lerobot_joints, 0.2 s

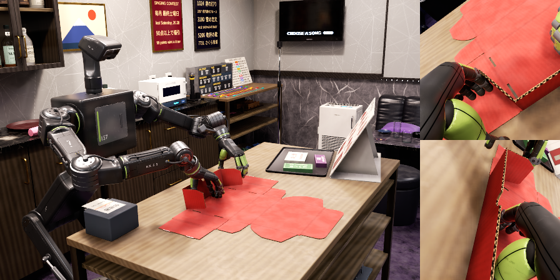R joints 70 26 -75 88 85 -58 -24, 497 7 15, 3 3 -100, 20 98 3, 96, tips 15 -9 124, 21 103 125, 4 101 125, -12 103 122, -28 101 104. L joints 43 52 -41 115 52 -74 41, 491 208 45, -2 -16 -99, -99 14 0, 69, tips 15 -5 125, 20 -88 126, 4 -90 125, -12 -90 122, -28 -92 108. Torso joints 348. Base. Camera 1269 -1194 592, -51 82 -25, 85 52 -3
{"right_j1.pos": 69.8, "right_j2.pos": 26.1, "right_j3.pos": -75.2, "right_j4.pos": 87.5, "right_j5.pos": 85.2, "right_j6.pos": -58.1, "right_j7.pos": -24.0, "right_grip.pos": 100, "right_thumb_x.pos": 15.3, "right_thumb_y.pos": -8.8, "right_thumb_z.pos": 124.1, "right_index_x.pos": 20.6, "right_index_y.pos": 102.6, "right_index_z.pos": 125.3, "right_middle_x.pos": 4.4, "right_middle_y.pos": 101.4, "right_middle_z.pos": 125.4, "right_ring_x.pos": -12.5, "right_ring_y.pos": 103.0, "right_ring_z.pos": 121.7, "right_little_x.pos": -27.8, "right_little_y.pos": 101.4, "right_little_z.pos": 103.9, "left_j1.pos": 43.3, "left_j2.pos": 52.2, "left_j3.pos": -40.7, "left_j4.pos": 114.6, "left_j5.pos": 52.3, "left_j6.pos": -74.1, "left_j7.pos": 41.5, "left_grip.pos": 72, "left_thumb_x.pos": 14.9, "left_thumb_y.pos": -5.2, "left_thumb_z.pos": 124.7, "left_index_x.pos": 20.5, "left_index_y.pos": -88.0, "left_index_z.pos": 125.5, "left_middle_x.pos": 3.9, "left_middle_y.pos": -90.3, "left_middle_z.pos": 125.4, "left_ring_x.pos": -12.4, "left_ring_y.pos": -90.3, "left_ring_z.pos": 121.6, "left_little_x.pos": -28.1, "left_little_y.pos": -92.0, "left_little_z.pos": 108.2, "t1.pos": 348.5, "forward.pos": 0.0, "left.pos": 0.0, "turn_left.pos": 0.0}

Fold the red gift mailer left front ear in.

{"right_j1.pos": 68.8, "right_j2.pos": 25.0, "right_j3.pos": -76.6, "right_j4.pos": 85.7, "right_j5.pos": 85.1, "right_j6.pos": -58.7, "right_j7.pos": -24.9, "right_grip.pos": 100, "right_thumb_x.pos": 16.4, "right_thumb_y.pos": -3.4, "right_thumb_z.pos": 125.4, "right_index_x.pos": 20.6, "right_index_y.pos": 102.5, "right_index_z.pos": 125.3, "right_middle_x.pos": 6.3, "right_middle_y.pos": 113.4, "right_middle_z.pos": 124.4, "right_ring_x.pos": -12.4, "right_ring_y.pos": 102.4, "right_ring_z.pos": 121.3, "right_little_x.pos": -27.5, "right_little_y.pos": 100.9, "right_little_z.pos": 104.5, "left_j1.pos": 45.6, "left_j2.pos": 46.3, "left_j3.pos": -43.3, "left_j4.pos": 115.5, "left_j5.pos": 44.9, "left_j6.pos": -80.5, "left_j7.pos": 49.9, "left_grip.pos": 45, "left_thumb_x.pos": 15.9, "left_thumb_y.pos": -27.4, "left_thumb_z.pos": 122.7, "left_index_x.pos": 20.5, "left_index_y.pos": -76.8, "left_index_z.pos": 125.0, "left_middle_x.pos": 3.9, "left_middle_y.pos": -83.2, "left_middle_z.pos": 124.4, "left_ring_x.pos": -12.4, "left_ring_y.pos": -86.9, "left_ring_z.pos": 121.6, "left_little_x.pos": -27.5, "left_little_y.pos": -88.9, "left_little_z.pos": 109.2, "t1.pos": 347.9, "forward.pos": 0.0, "left.pos": 0.1, "turn_left.pos": 0.0}
